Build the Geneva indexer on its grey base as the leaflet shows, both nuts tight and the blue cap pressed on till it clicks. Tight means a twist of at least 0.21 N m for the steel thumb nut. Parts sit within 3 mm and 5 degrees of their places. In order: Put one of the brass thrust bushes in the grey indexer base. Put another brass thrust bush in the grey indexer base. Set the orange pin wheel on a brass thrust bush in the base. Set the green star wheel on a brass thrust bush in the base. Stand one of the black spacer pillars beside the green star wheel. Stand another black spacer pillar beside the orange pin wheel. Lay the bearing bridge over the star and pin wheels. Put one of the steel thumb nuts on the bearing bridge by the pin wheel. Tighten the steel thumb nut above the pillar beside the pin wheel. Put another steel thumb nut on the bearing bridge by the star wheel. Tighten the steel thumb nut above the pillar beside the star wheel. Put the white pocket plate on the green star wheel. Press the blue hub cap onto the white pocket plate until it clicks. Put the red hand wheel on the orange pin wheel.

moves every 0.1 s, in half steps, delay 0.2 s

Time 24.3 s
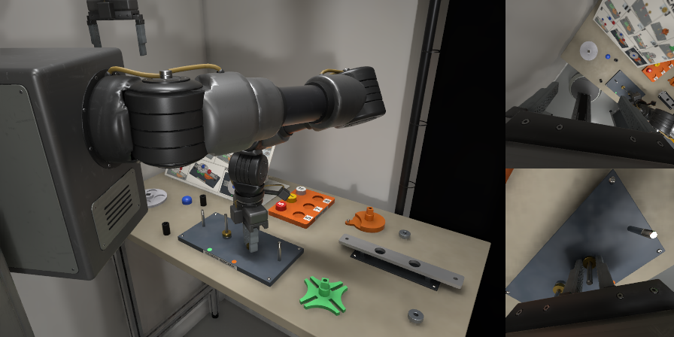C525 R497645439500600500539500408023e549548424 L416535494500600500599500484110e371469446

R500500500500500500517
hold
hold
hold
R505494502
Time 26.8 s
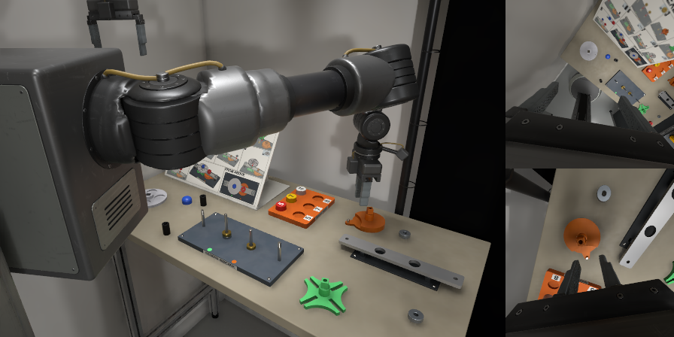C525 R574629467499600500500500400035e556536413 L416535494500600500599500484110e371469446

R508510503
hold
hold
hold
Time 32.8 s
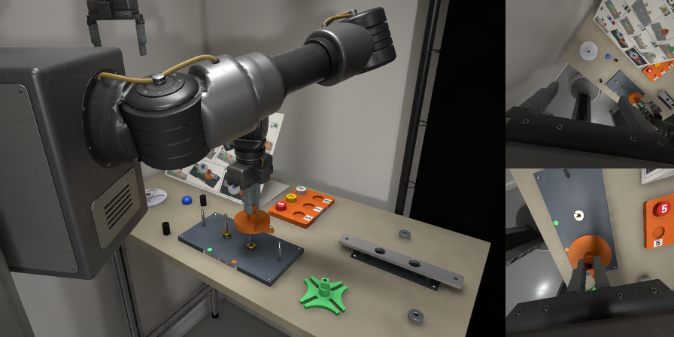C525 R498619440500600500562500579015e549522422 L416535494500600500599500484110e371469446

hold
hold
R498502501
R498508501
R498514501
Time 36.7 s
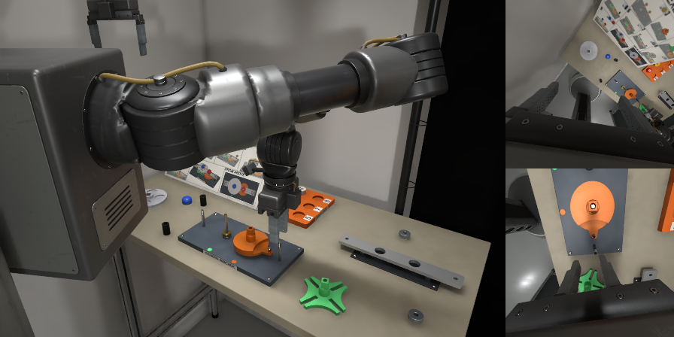C525 R516626421500600501546500589035e564532396 L416535494500600500599500484110e371470446

R571520428500482500500
R556524444500486500500
R537528466499490498500
R519522485
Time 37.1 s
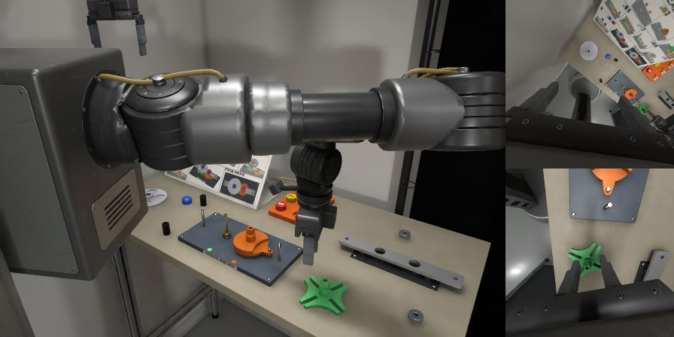C525 R531629406500600500533500595035e569540364 L416535494500600500599500484110e371470446

R506512495
hold
hold
hold
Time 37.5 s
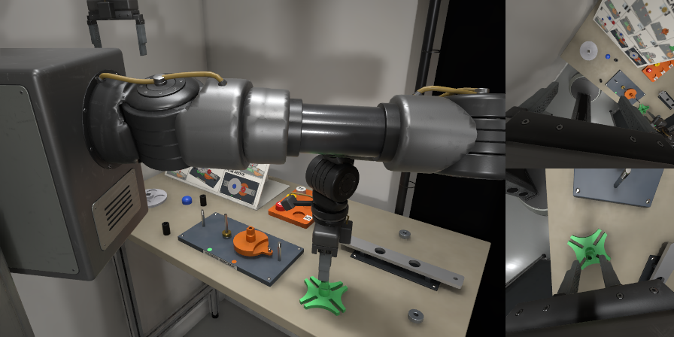C525 R536633401500600500528500596035e568542356 L416535494500600500599500484110e371470446

hold
hold
R501508502
R503518501
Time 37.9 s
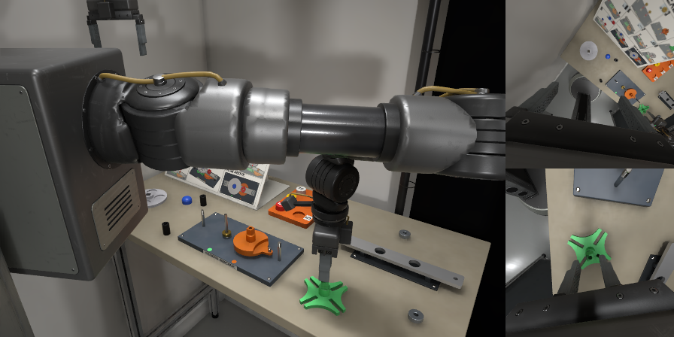C525 R536633401500600500528500596035e568543356 L416535494500600500599500484110e371470446

R502530499
R501536497
R500532500
R500524500
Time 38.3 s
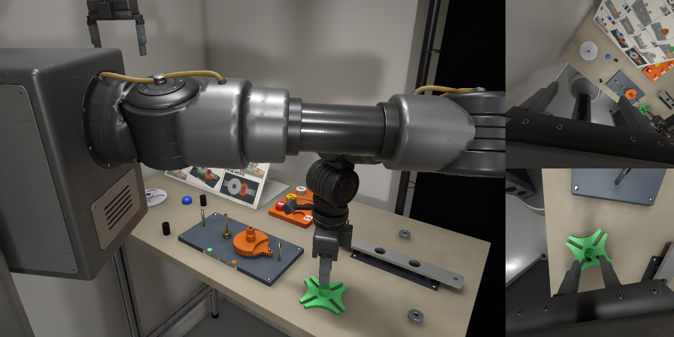C525 R536636401500600499528500596035e568543357 L416535494500600500599500484110e371470446

hold
hold
R499500498
R499500498500500500465
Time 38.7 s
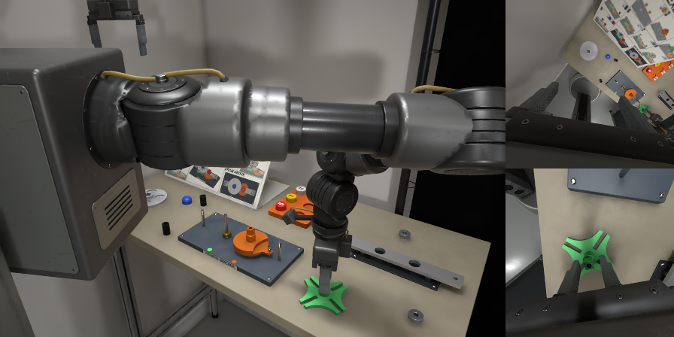C525 R537641401500600500528500596035e569543359 L416535494500600500599500484110e371470446

hold
hold
hold
hold
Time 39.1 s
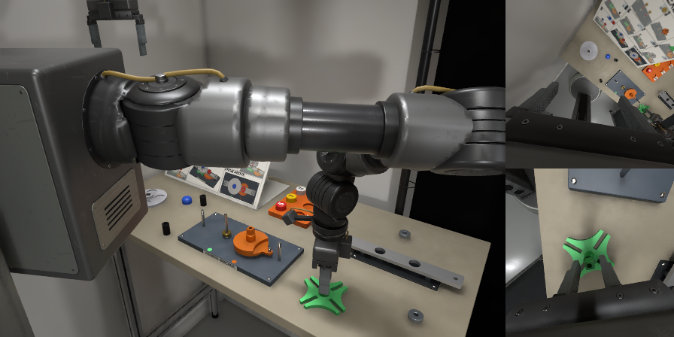C525 R537641401500600500528500596030e569543359 L416535494500600500599500484110e371470446

hold
R498492501
R498478501
R494456505
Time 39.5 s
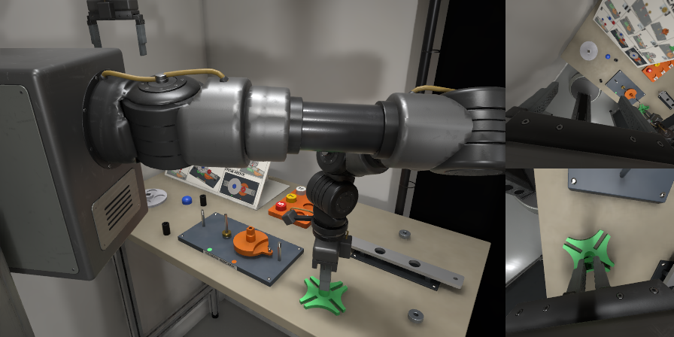C525 R537641401500600500528500596015e569543359 L416535494500600500599500484110e371470446

R488434512501502502500
R475420522500504500500
R459420536500508500500
R454436543499508498500e503476578 Le500500500
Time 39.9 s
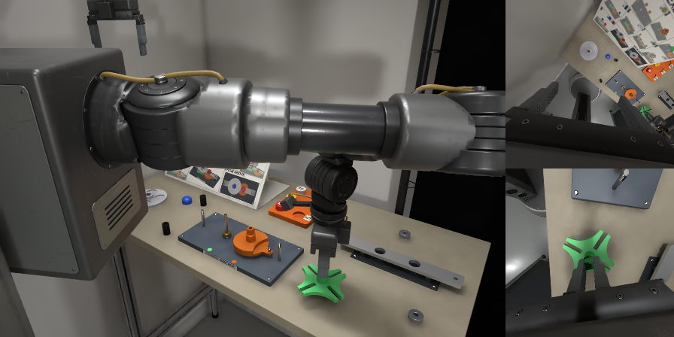C525 R535632402499600500529500596015e568542357 L416535494500600500599500484110e371470446

R462464537500506500500
R470486525498504501500
R476492520500504500500
R474494521501504502500e494462553 Le500500500
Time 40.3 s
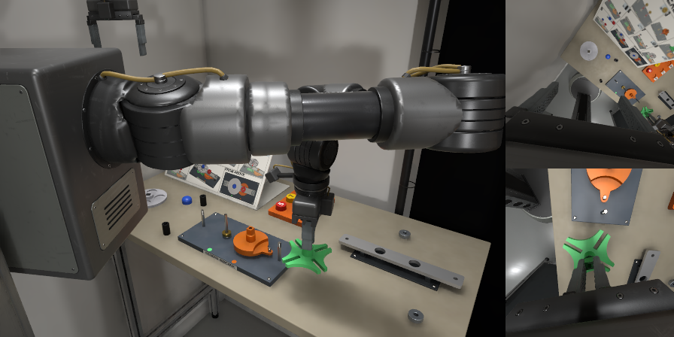C525 R527621410500600500533500594015e569538368 L416535494500600500599500484110e371470446

R476492520501504502500e487434554
R480490523500504500500e485418558
R472488526500506500500e473418572
R452488544500510500500e463430603
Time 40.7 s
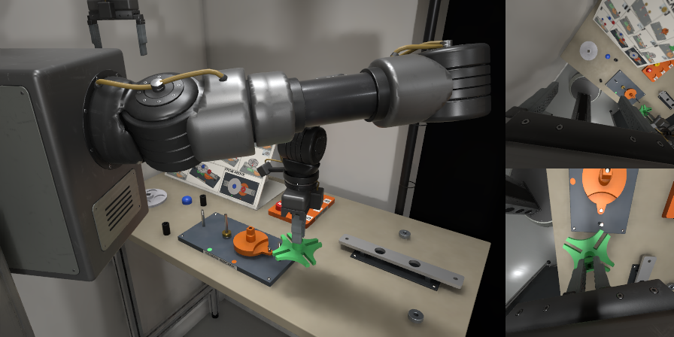C525 R523620414500600500536500593015e568531379 L416535494500600500599500484110e371470446

R432486562500514500500e453460625
R417488573500514500500e450492631
R415488574501514502500e447506614
R416488576501514502500e439498607
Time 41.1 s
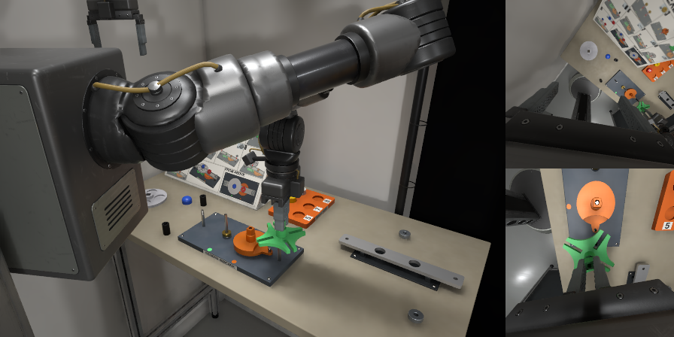C525 R513618423501600500543500590015e561518398 L416534494500600500599500484110e371470446

R417488573501516502500
R415488574500516500500
R417490573500514500500
R425498567500512500500
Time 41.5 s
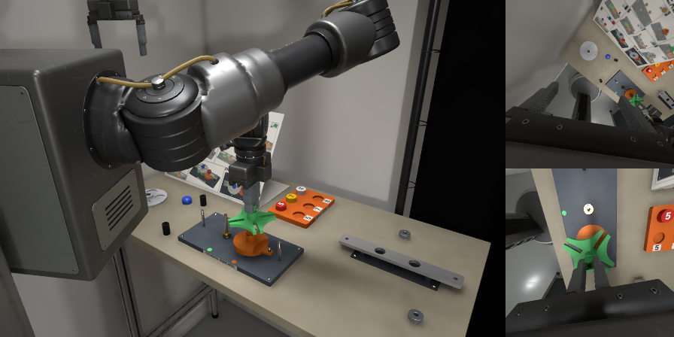C525 R496616438500600500552500585015e549517420 L416535494500600500599500484110e371470446

R439508554501512502500
R459518536
R480518518503504501500
R494512505
